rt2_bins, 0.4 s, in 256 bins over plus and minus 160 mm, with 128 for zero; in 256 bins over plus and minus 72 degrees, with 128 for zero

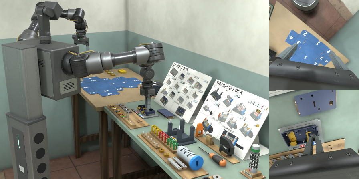R 490 -365 862, -3 -6 -100, -42 -90 7, 10. L 561 293 1088, 0 0 -100, 0 100 0, 110. Base. Camera -1047 -1542 1609, 73 61 -31, 64 -77 0

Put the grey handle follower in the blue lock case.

0 129 128 121 127 129 128 242 128 128 128 128 128 128 0 128 128 128
